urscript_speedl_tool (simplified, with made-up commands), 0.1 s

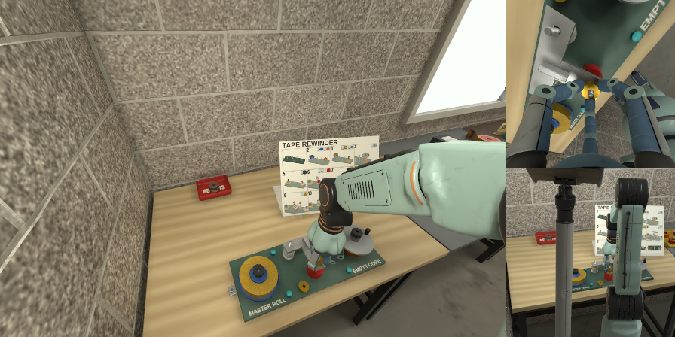R 188 545 312, 0 100 -1, 31 -1 -95, 24, tips 0 -19 146, 17 11 146, -18 9 146. Base. Camera 619, 0 58 81, 100 0 0

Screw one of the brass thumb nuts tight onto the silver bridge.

speedl(in_tool([0.000, 0.000, 0.000, 0.00, 0.01, -1.32]), a=5)
rq_move(205)
set_thumb([0.000, -0.023, 0.000])
set_index([0.021, 0.014, 0.001])
set_middle([-0.014, 0.009, 0.001])
set_base([0.000, 0.000, 0.00])
